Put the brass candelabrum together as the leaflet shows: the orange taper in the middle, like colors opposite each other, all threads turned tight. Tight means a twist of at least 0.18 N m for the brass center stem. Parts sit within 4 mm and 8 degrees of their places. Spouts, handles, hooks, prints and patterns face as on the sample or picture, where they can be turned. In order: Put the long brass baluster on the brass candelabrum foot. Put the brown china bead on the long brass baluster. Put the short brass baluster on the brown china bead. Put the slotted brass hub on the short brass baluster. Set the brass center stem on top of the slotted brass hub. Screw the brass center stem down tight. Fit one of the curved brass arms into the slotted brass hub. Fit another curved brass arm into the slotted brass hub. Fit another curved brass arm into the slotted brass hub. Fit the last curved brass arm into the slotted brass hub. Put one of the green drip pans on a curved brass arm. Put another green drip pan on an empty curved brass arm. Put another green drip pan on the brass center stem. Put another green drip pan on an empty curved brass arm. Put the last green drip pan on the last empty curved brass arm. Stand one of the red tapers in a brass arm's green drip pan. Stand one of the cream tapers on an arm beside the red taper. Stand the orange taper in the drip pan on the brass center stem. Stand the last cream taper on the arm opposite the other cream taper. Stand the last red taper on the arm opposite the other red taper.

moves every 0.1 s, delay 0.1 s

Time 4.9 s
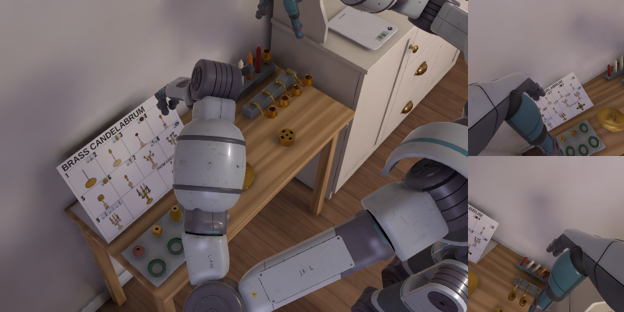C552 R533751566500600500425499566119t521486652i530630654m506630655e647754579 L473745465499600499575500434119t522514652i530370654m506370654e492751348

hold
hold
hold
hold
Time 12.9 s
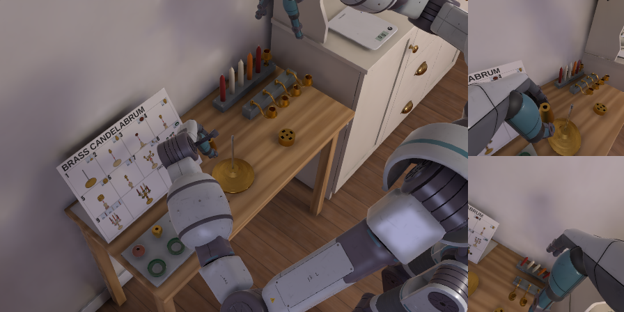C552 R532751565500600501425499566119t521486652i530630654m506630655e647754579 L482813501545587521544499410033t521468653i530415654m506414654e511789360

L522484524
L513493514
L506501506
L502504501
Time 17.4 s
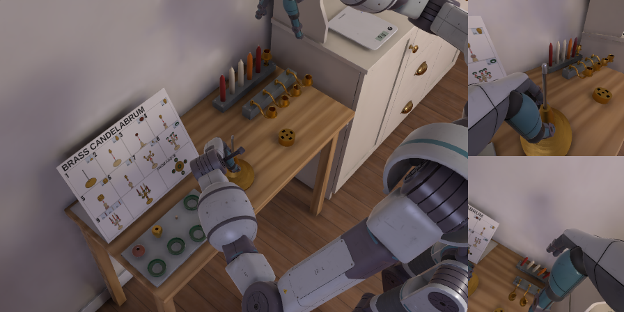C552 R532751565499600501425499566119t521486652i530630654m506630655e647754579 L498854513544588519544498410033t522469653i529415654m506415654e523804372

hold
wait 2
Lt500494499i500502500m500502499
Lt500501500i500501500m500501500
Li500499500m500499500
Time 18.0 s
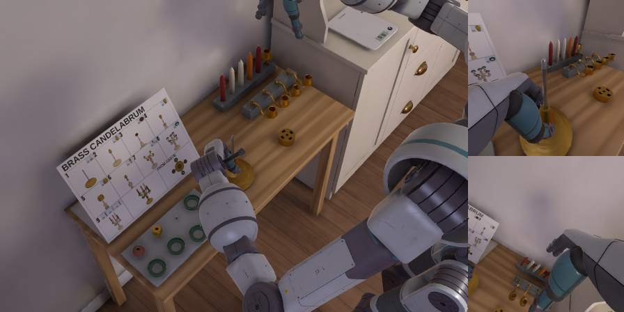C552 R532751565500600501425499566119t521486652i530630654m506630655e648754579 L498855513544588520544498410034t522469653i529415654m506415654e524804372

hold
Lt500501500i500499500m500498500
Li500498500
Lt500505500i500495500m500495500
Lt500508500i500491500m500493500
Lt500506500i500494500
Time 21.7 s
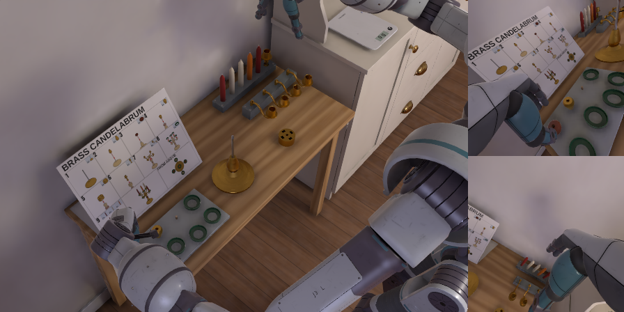C552 R532751565499600501425499566119t521486652i530630654m506630655e647754579 L427848440511599504532501405056t522480653i529404654m506404654e510777340

L501503500
hold
L500500500
L500501500
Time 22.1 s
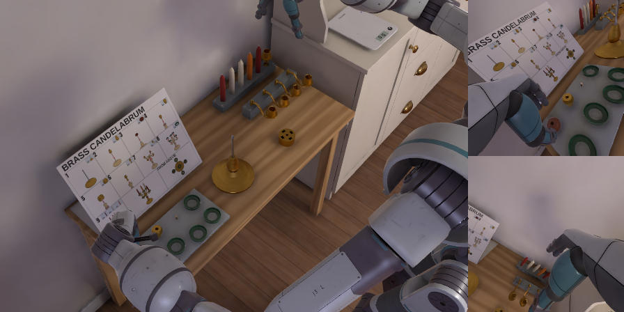C552 R532751565499600501425499566119t521486652i530630654m506630655e647754579 L427852440511599503531500405056t522480653i529404654m506404654e511778341

L500507499500499501500
L500515498
L501521498
L501523499
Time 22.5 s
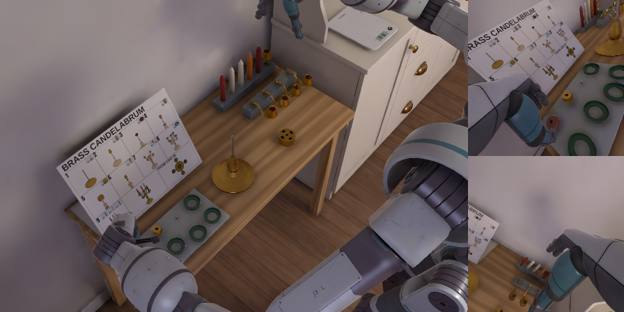C552 R532751565500600501425499566119t521486652i530630654m506630655e647754579 L427855439510599503532500405056t522480653i529404654m506404654e512779341

L502520500
L502514501
L501508500
L501505500
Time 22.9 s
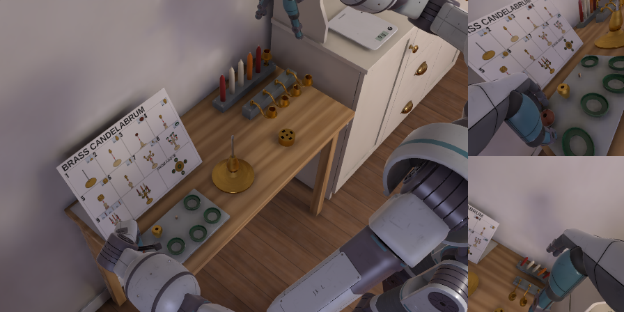C552 R532751565500600501425499566119t521486652i530630654m506630655e647754579 L427863439510599504532500405056t522480653i529404654m506404654e513783344

L500503500
hold
L500502500
hold
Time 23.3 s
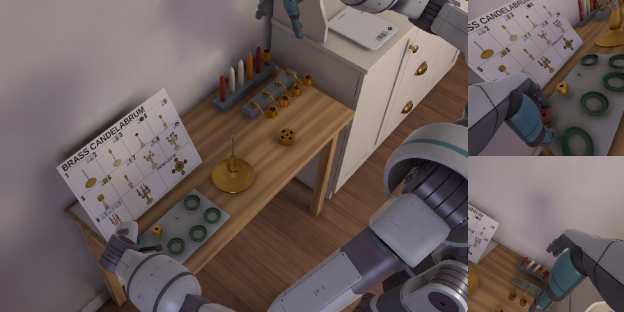C552 R533751565499600501425499566119t521486652i530630654m506630655e648754579 L427864439509600504532501405056t522480653i529404654m506404654e513783344

Lt500498500i500501500m500501501
Lt500494500i500504500m500504501
hold
Li500504500m500505500
Lt500496500i500504500m500505500
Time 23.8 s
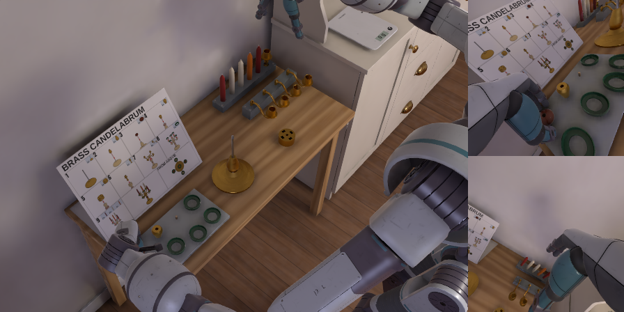C552 R533751565499600501425499566119t521486652i530630654m506630655e647754579 L427864439509600504532501405048t522475653i529408654m506406655e513783344

Li500504500m500505500
Lt500497500i500504500m500505500
Lt499496500i500504500m500505500
Li500504500m500505500
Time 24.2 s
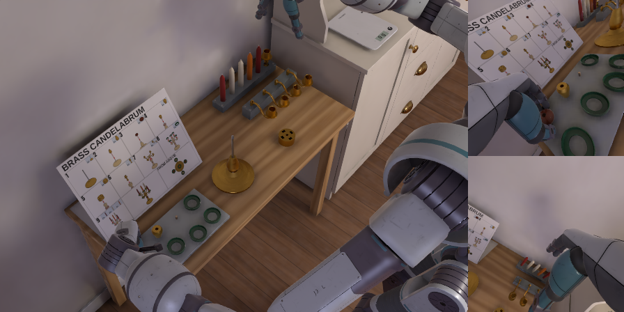C552 R533751565500600501425499566119t521486652i530630654m506630655e647754579 L427864439509600504532501405040t522472653i529412654m506411654e513783344

Lt500496500i500504500m500505500
Lt500496500i500504500m500504500
Lt500501500i500499500m500504500
Lm500504500
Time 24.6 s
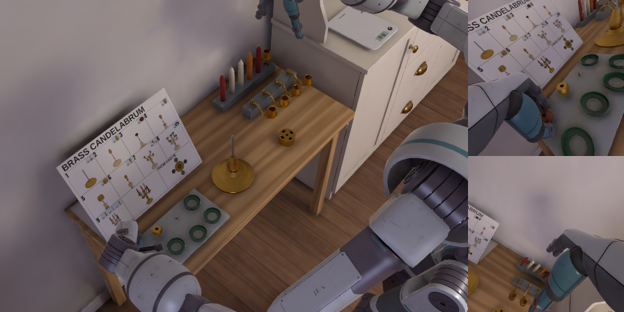C552 R533751565499600501425499566119t521486652i530630654m506630655e647754579 L427864439509600504532501405033t521469654i529415655m506415654e513783344

Lt500497499i500502500m500499500
Lt501491498i500505499m500500499
Lt501486497i500508498m500501499
Li500508498m500503499
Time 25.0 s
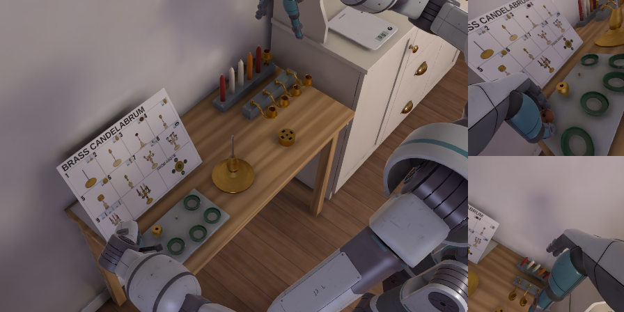C552 R532751565499600501425499566119t521486652i530630654m506630655e647754579 L427864439509600504532501405032t521468653i529416654m506416653e513783344

L500502500
hold
Lm500503500
hold
L500499500500500500500
L500495500
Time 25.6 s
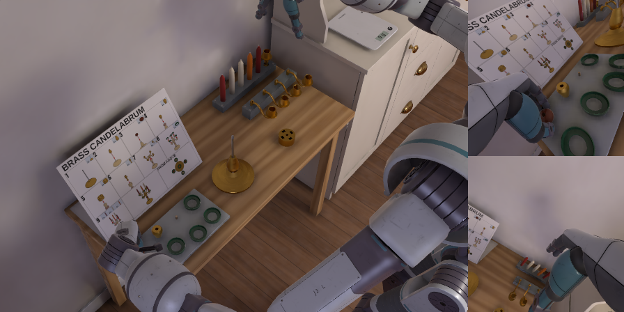C552 R533751565499600501425499566119t521486652i530630654m506630655e647754579 L427864439509600504532501405031t521468653i530416654m506416654e513783344

L500489500
L500483500
L502479500
L506473506
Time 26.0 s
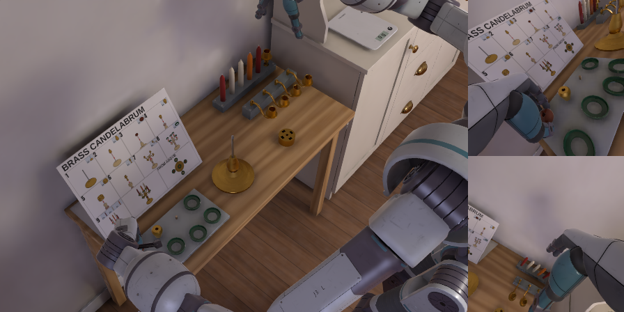C552 R532751565499600501425499566119t521486652i530630654m506630655e647754579 L428859439509600504532501405031t521467653i530416654m506416654e513782342

L512467514
L519464521
L524465527499500499500
L527469531
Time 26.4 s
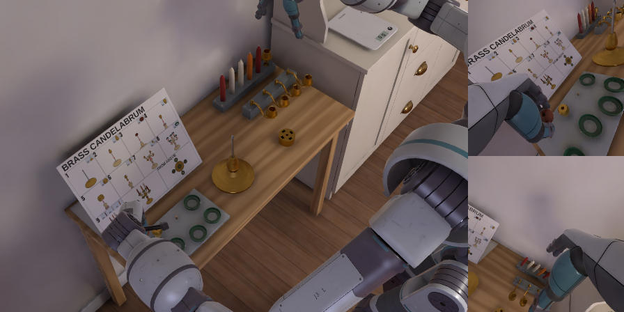C552 R532751565500600501425499566119t521486652i530630654m506630655e647754579 L432847445509600504532501405031t521467653i530416654m506416654e512777338

L529472533
L530475533
L531476534
L531478535
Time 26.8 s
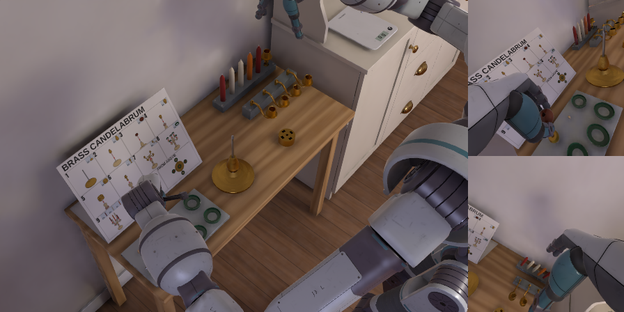C552 R532751565500600501425499566119t521486652i530630654m506630655e647754579 L447833461509600503532500405031t521467653i530416654m506416654e510776339

L532480536
L532481537
L532482537
L532483536
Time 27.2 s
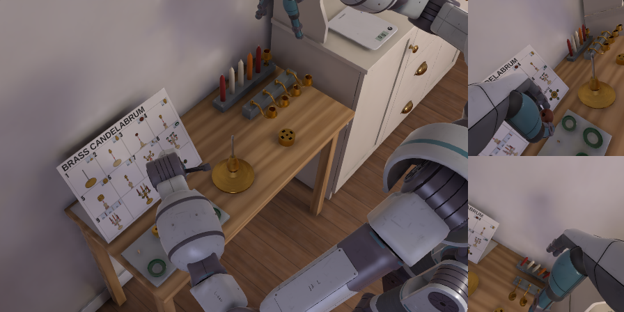C552 R532751565500600501425499566119t521486652i530630654m506630655e647754579 L461824477509600503532500405031t521467653i530416654m506416654e509778345

L532484536
L533485537
L533484537
L533485537
